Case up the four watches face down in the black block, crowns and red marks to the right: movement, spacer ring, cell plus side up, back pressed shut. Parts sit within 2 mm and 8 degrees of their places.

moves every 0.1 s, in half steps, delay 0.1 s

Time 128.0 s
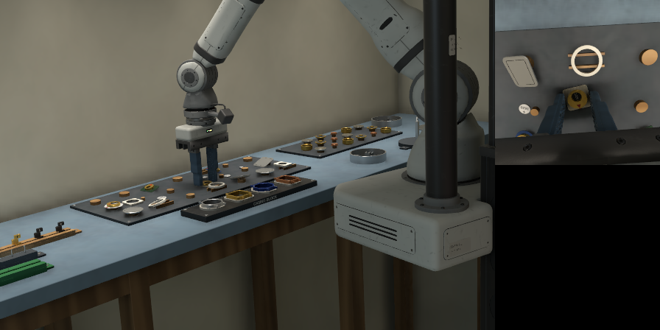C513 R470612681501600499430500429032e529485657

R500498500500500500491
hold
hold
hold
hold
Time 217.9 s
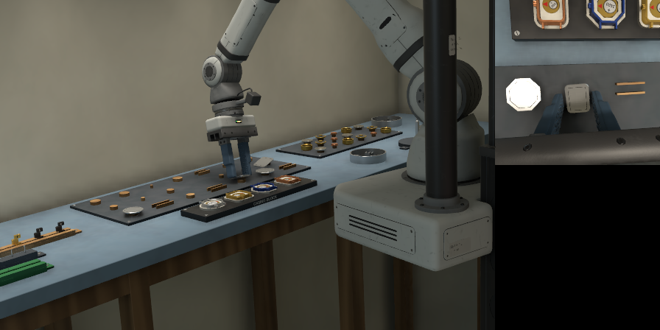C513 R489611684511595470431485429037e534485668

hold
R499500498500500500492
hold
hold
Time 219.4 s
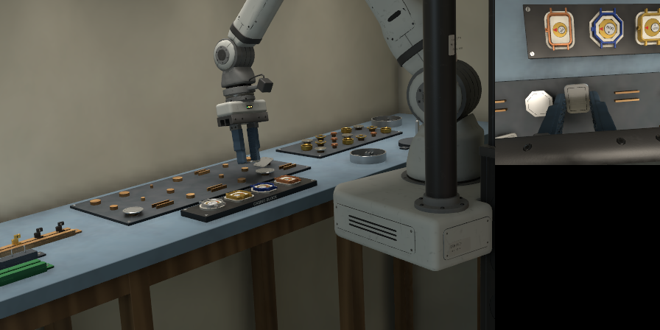C513 R496602681508597478430490429031e545476660

R570510452524504508500
R558514457520504507500
R542516469514504503500
R525514482507502502500
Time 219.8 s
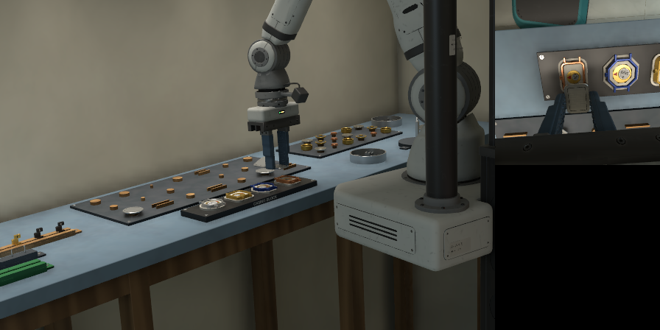C513 R511604671502600496429498430031e556468649

R512510491503500501500
R505506496
hold
hold
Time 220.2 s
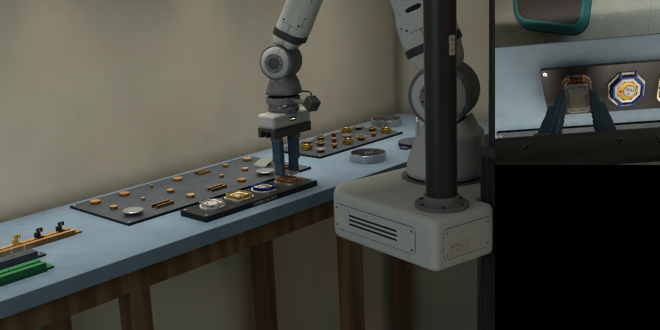C513 R514606668501600499428500431031e557468648

hold
hold
R499504503
R499508503
R500510500
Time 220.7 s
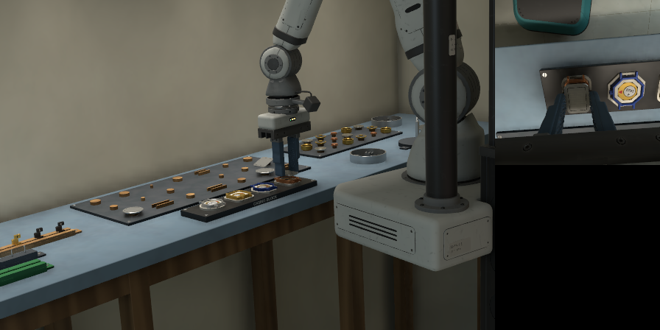C513 R514607668501600499428500430031e557468648

R500508500
hold
R500502500
hold
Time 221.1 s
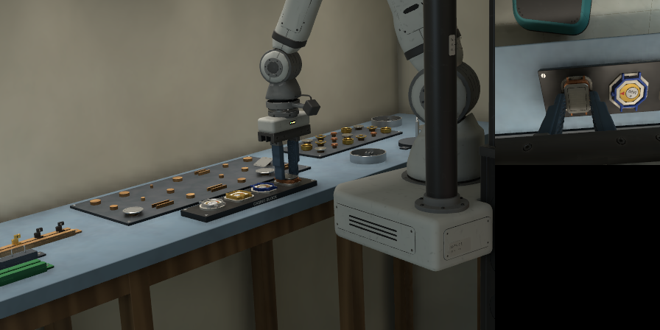C513 R514608669501600499428500430031e555468649

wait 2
R500500500502502499505
hold
R500500500500500500500
hold
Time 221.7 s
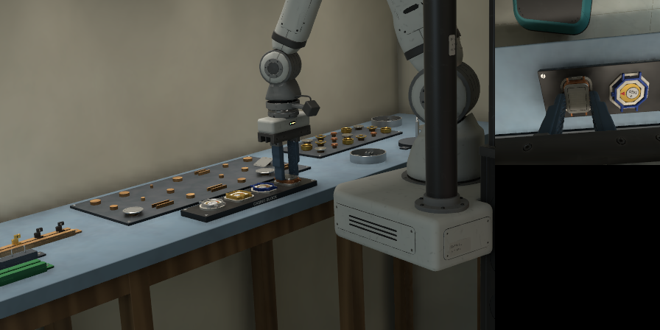C513 R514608668501600500427501431033e555469649

R500498500
R501494497
R501492497
hold
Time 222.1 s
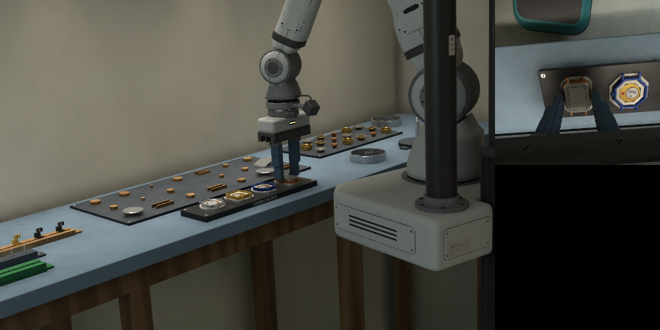C513 R514608668501600499428500431036e556468649

R500498500
R500500500500498500473
hold
R500500500500500500500
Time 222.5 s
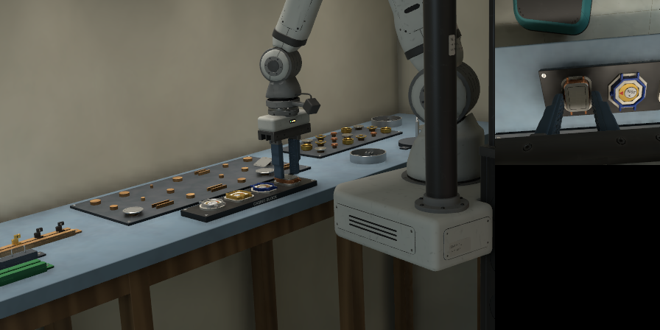C513 R514607668501600499428500430036e556468648

hold
hold
hold
hold
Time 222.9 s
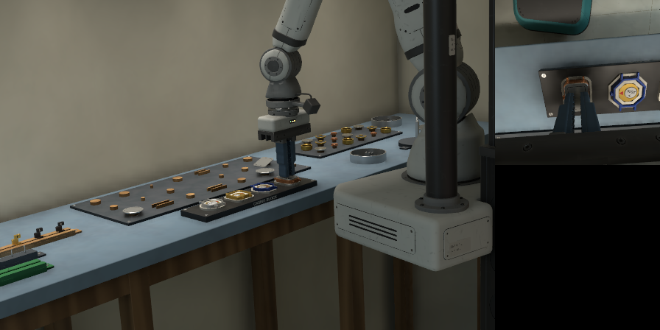C513 R514607668501600499428500430007e556468648

R500504500
R502510499
R502516499
R502520499
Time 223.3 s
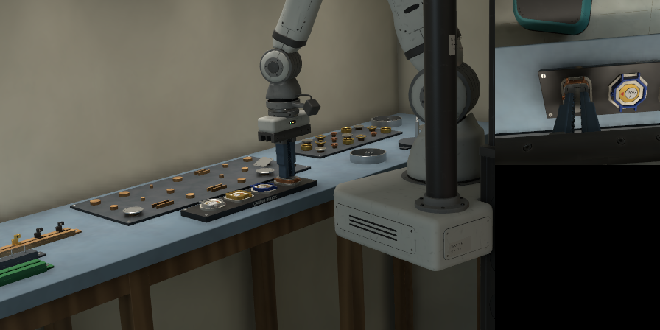C513 R514608668501600500428500430007e556468648

R500526500
R500528500
R500530500
R496502501
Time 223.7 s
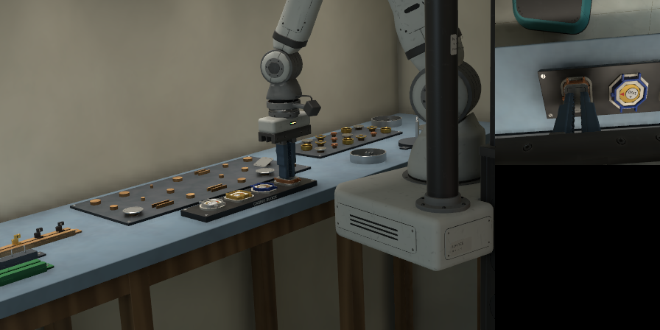C513 R514608668500600500428500430007e555468649

R496502501500500500500
R498502501
hold
hold
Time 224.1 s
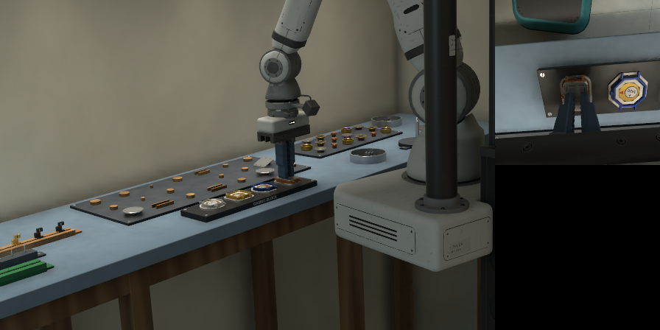C513 R514608668500600500428500430007e555469649

R502490499
R501478502
R495472515
R487476533500500500540
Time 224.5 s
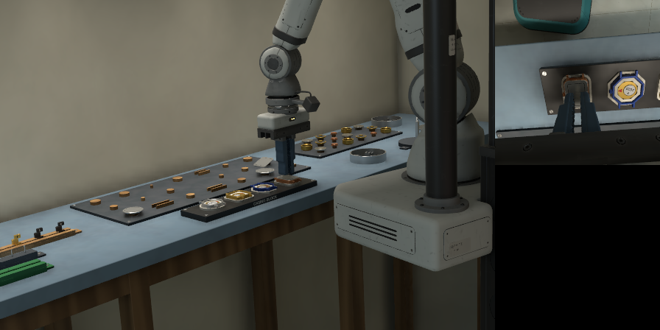C513 R514605669501600500428500430007e557468648

R471484564
R461492589
R459504597
R465516584
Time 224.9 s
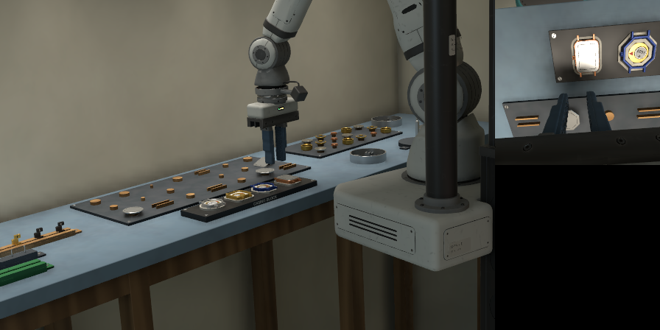C513 R508603683501600499428500430028e556469652

R473524559500502500500
R484526536
R494518517
R498510505
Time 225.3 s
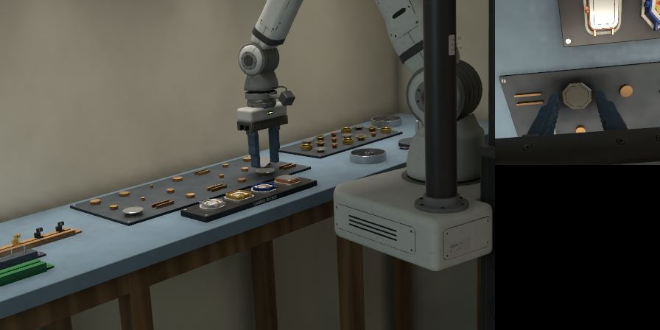C513 R503608694501600499427500431047e549474661

hold
hold
hold
R500506500
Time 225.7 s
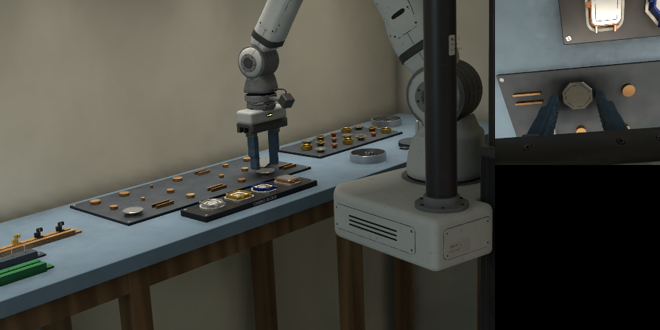C513 R503608694501600499427500431047e548475662

R500510500
R500512500
R500510500
hold
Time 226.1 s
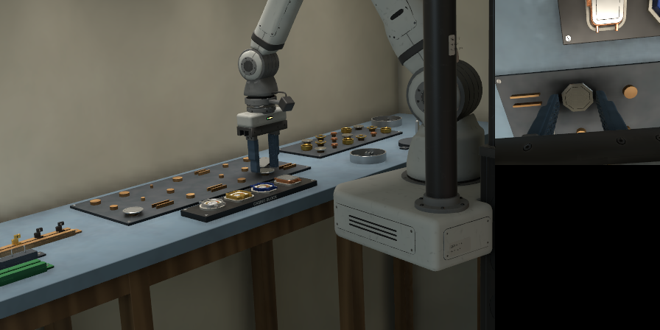C513 R503610694501600499427500431047e547475663

R500504500
hold
hold
R500498500500500500491
hold
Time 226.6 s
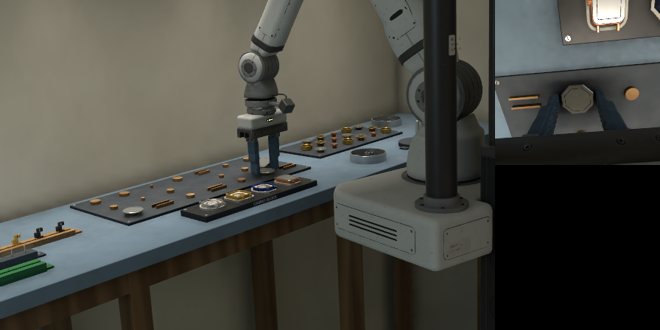C513 R503611694501600499427500431047e546476663

hold
hold
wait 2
R500484500
R500470496
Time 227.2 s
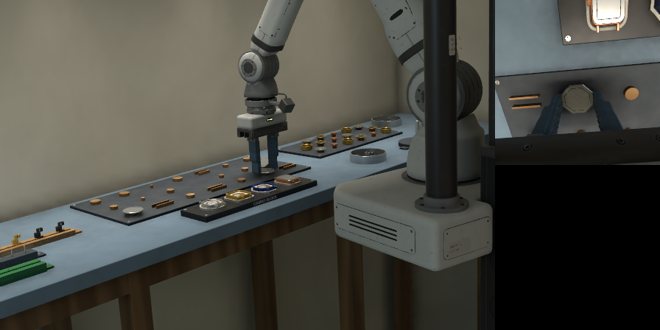C513 R503611694501600499427500431041e546476663

R501460485
R500464466
R499474434
R496486405
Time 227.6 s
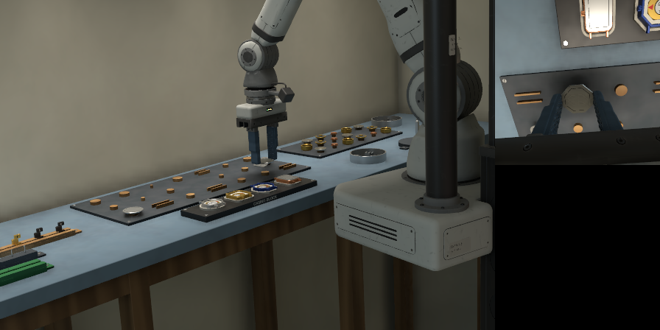C513 R503604691501600499428500431041e551472659

R497496390
R497504390
R499510400
R497514413
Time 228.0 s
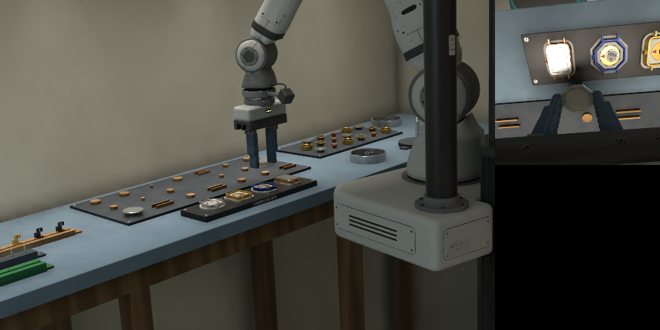C513 R502603671501600500428500431041e553469648

R498516437
R500516460
R499510481
R500506494
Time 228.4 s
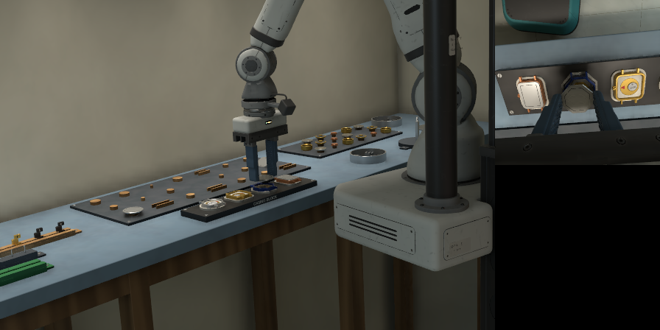C513 R502606657501600500427500431041e551469643

hold
hold
hold
R500504500
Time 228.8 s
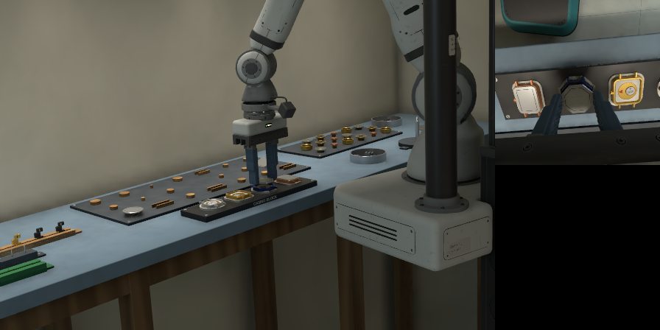C513 R502606656501600499427500431041e551469643

R500510500
R500510500
R500508500
hold
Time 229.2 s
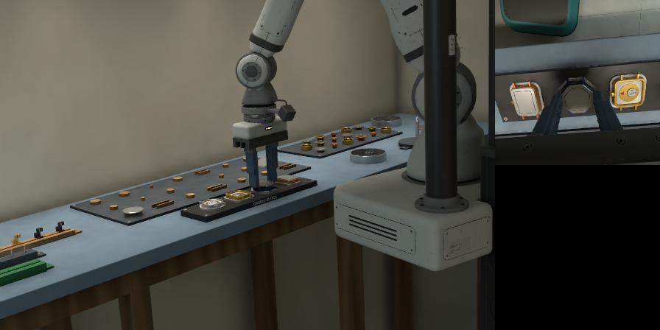C513 R502608656501600499427500431041e549470644

R502502499
hold
hold
R500502500500500500505
hold
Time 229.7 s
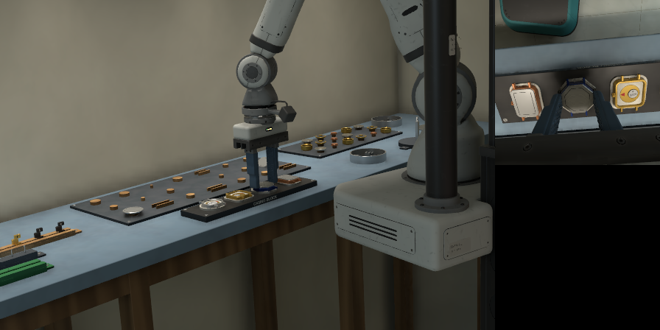C513 R502608656501600499427500431041e549470644

hold
hold
R501496502
R501494502
R498492501
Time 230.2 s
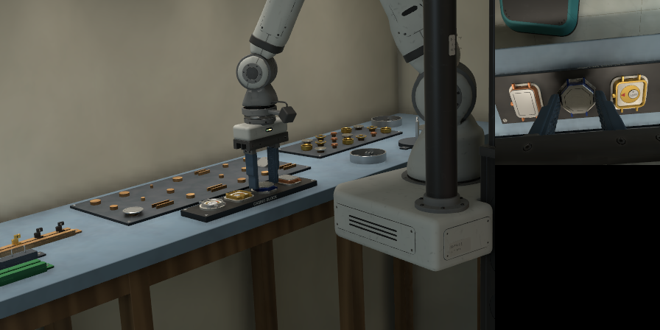C513 R502608656501600499427500431046e549470644

R498494501
R500496500
hold
R500500500500500500471
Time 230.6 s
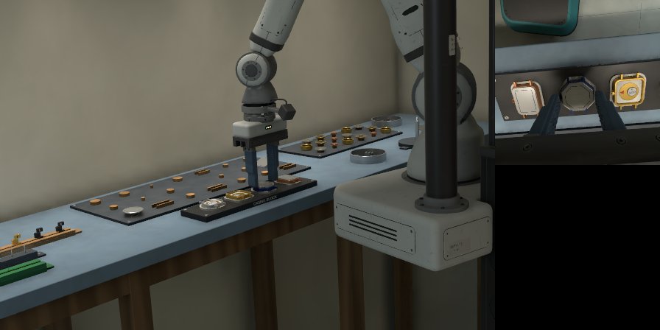C513 R502607656501600499427500431046e550470644

R500500500
hold
hold
hold
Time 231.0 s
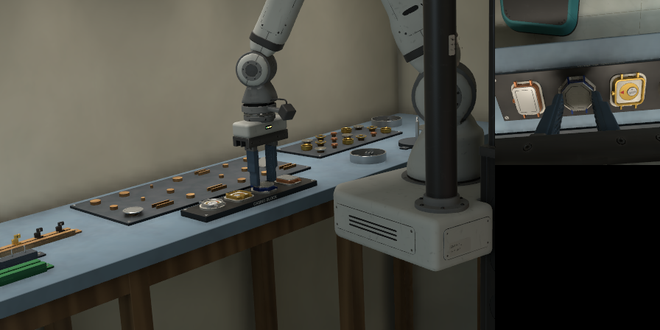C513 R502607656501600499427500431032e550470644

hold
hold
R500506500
R500510500
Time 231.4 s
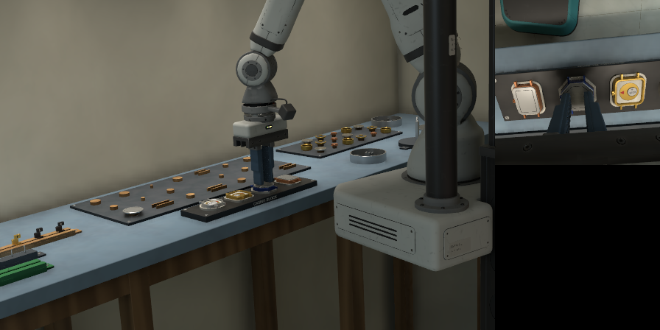C513 R502607656501600499427500431017e550470644

R500516500
R500520500
R500524500
R500528500
